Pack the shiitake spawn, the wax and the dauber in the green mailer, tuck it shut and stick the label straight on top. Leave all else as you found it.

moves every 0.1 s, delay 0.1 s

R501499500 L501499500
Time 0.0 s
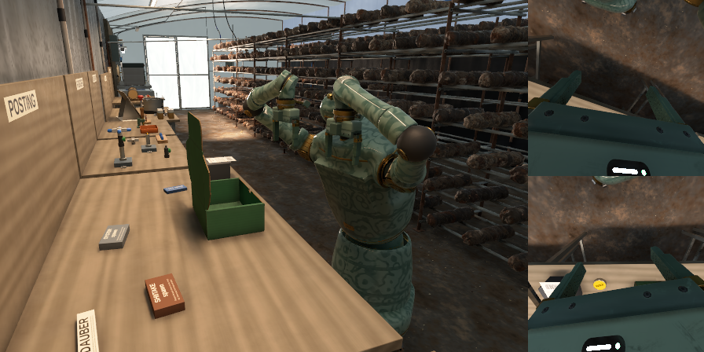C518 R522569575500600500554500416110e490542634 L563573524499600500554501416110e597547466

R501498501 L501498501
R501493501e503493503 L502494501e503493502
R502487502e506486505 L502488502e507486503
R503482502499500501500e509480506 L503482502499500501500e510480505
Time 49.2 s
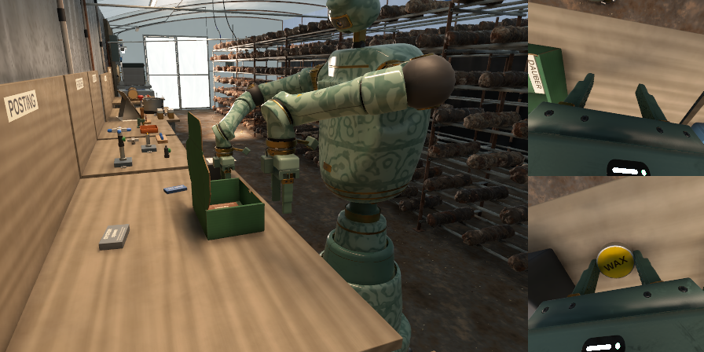C518 R463613572500600500534500406057e491530633 L510579442500600500527500404071e571507407

R500482500
R500464500
R501452498
R501449494
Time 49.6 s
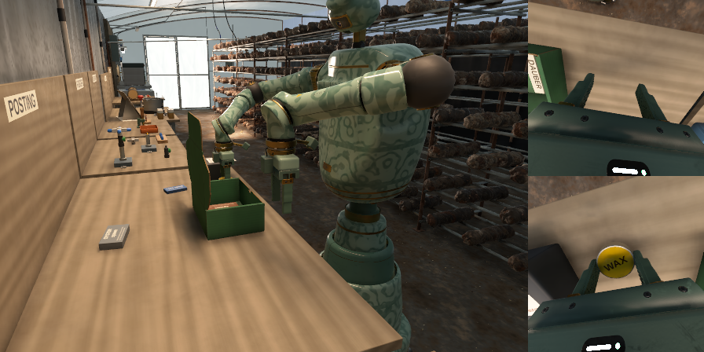C518 R463605572500600500534500406057e491527635 L510579442500600500527500404071e571507407

R500455481
R501465467
R502479455
R503492449500500501500
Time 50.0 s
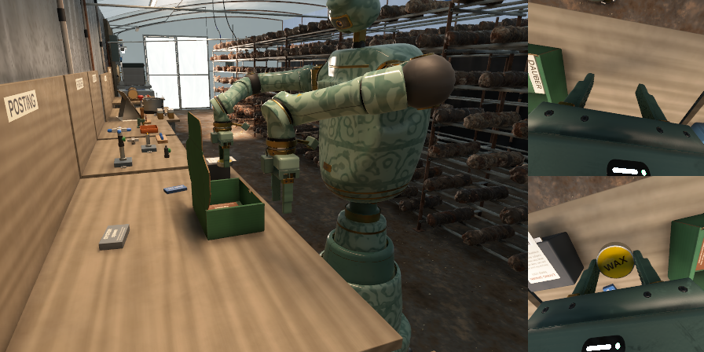C518 R463587564500600500534500406057e488517631 L510579442500600500527500404071e571507407

R503499446
R503500446
R503500445
R503500445
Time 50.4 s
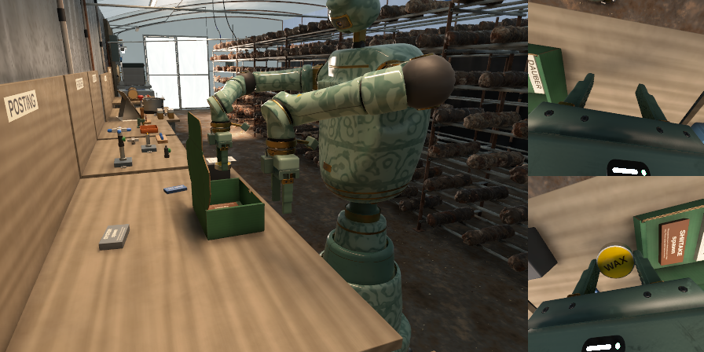C518 R464585542500600501534500406057e482517611 L510579442500600500527500404071e571507407

R503500446
R503500448
R502500456
R502500466
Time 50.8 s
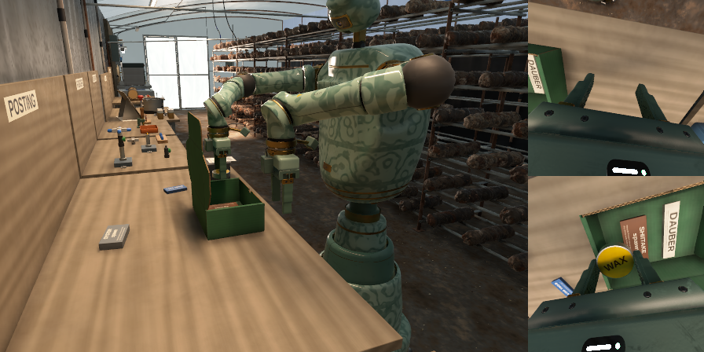C518 R466585518501600500534500406057e482518588 L510579442500600500527500404071e571507407

R501500481
R500500494
hold
hold
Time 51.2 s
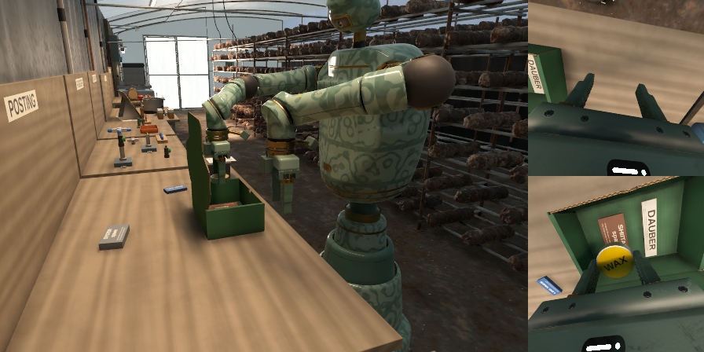C518 R466585509500600500534500406057e484519578 L510579442500600500527500404071e571507407

R503517501
R505535502
R504543502
R502539502
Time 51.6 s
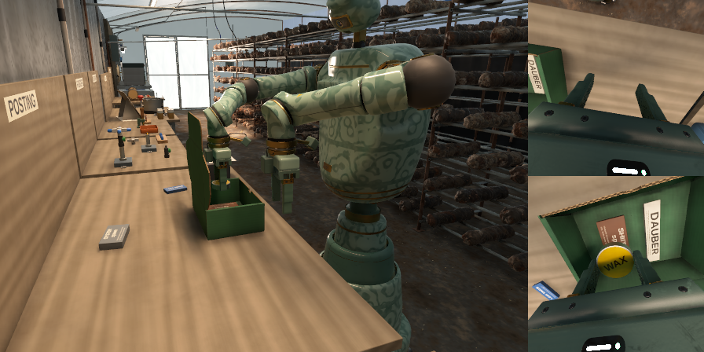C518 R467593509501600500534500406057e485523578 L510579442500600500527500404071e571507407

R501530501
R500518500
R501509500
hold
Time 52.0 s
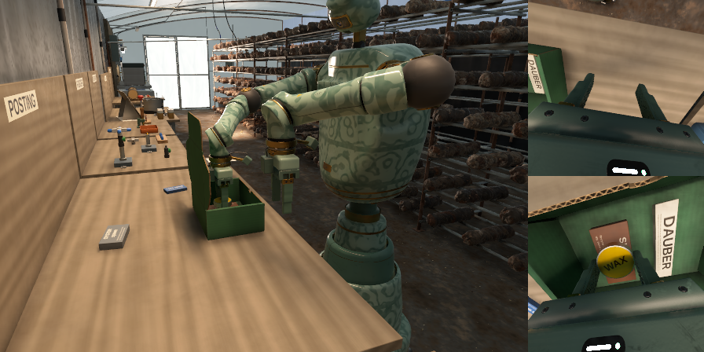C518 R467606509500600500534500406057e487531576 L510579442500600500527500404071e571507407

hold
hold
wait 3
R501498501
hold
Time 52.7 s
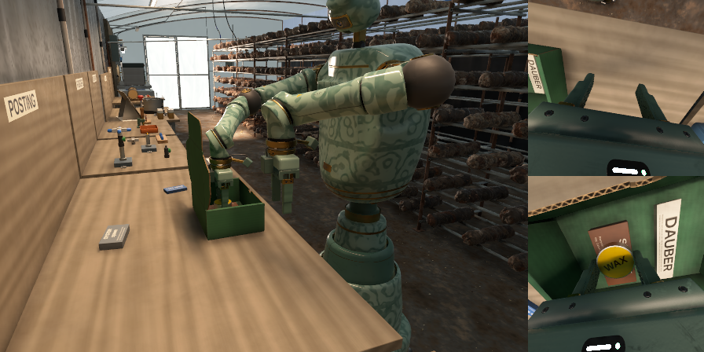C518 R468607509500600500534500406057e487532577 L510579442500600500527500404071e571507407

R500499500
hold
R501500500500500500514 L500500500500500500497
hold
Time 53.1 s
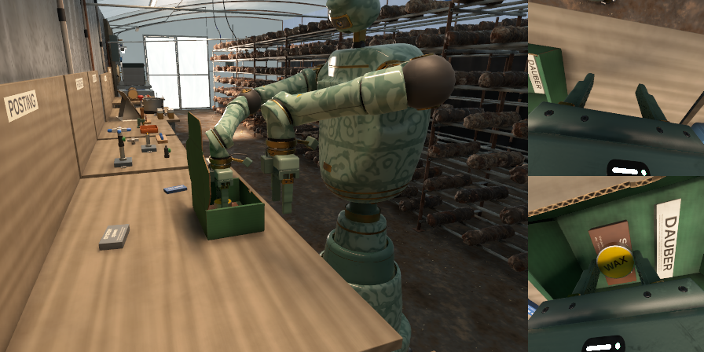C518 R468606509500600500534500406057e487532577 L510579442500600500527500404071e571507407

L501499501500500500497
hold
R500499500 L500499500500500500497
hold
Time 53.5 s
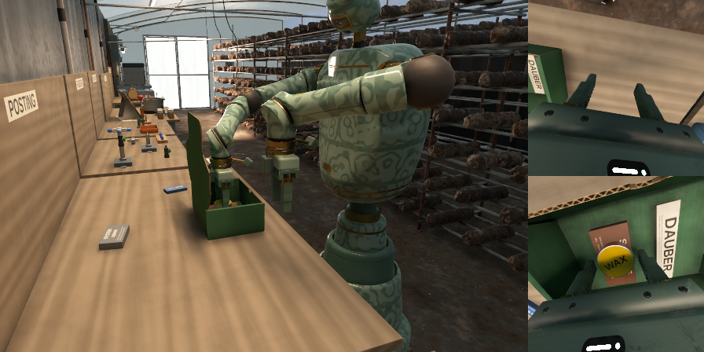C518 R468607509500600500534500406071e487532577 L510579442500600500527500404062e571507407

L500500500500500500497
hold
L501499500500500500497
hold
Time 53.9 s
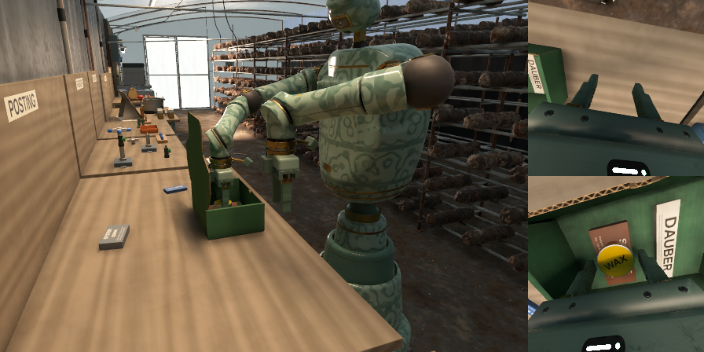C518 R468606509500600500534500406071e487532577 L510579442500600500527500404056e571507407

L501500500500500500497
L500500501
L500500501500500500497
hold
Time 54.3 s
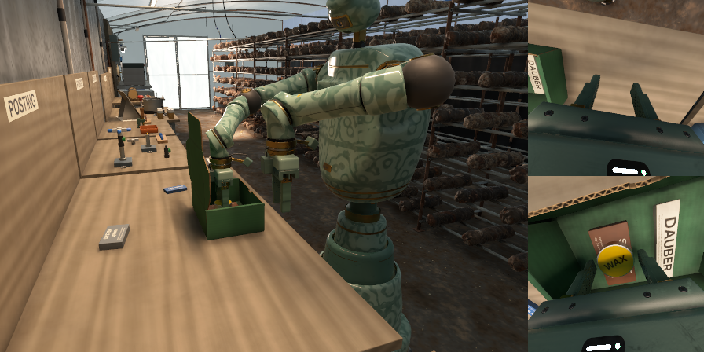C518 R468606509500600500534500406071e487532577 L510579442500600500527500404050e571507407

L501499500500500501497
hold
L500499500500500500497
hold
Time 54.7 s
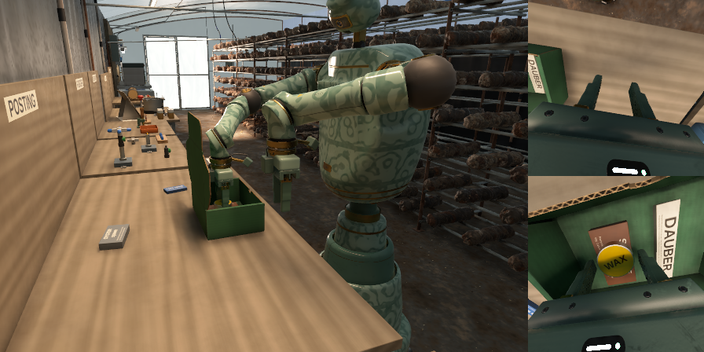C518 R468606509500600500534500406071e487532577 L510579442500600500527500404044e571507407

L500500500500500500497
hold
L501499500500500500497
L501499501
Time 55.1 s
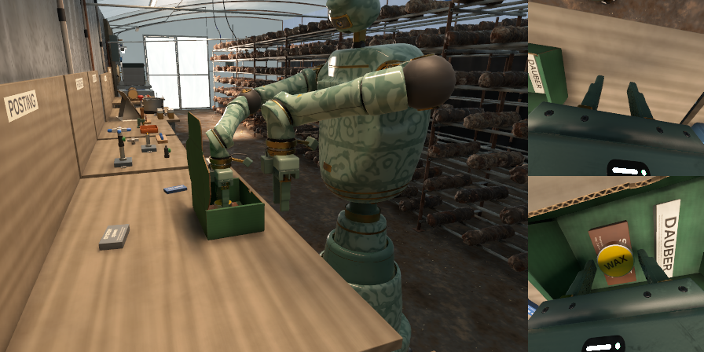C518 R468606509500600500534500406071e487532577 L510579442500600500527500404038e571507407

L500499501500500500497
L500500500
L501500500500500500497
hold
